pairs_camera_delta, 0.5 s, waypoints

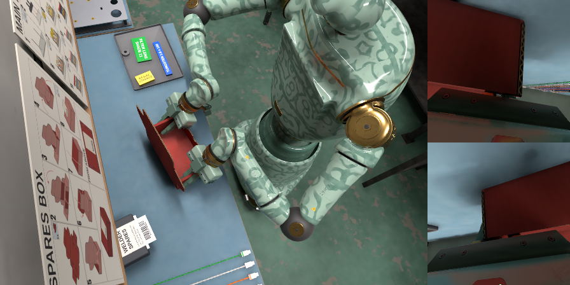R -168 -51 1056, -67 52 53, 42 86 -31, 26. L -92 122 982, -68 60 43, 51 80 -32, 9. Base. Camera 993, 11 -38 -92

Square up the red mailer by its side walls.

R: position x=+0 y=-1 z=+1 | L: position x=+0 y=+1 z=+1 rotation rx=-0.6 ry=+0.5 rz=-0.3 grip=-2 | base forward=+0 left=+0 turn_left=+0.0
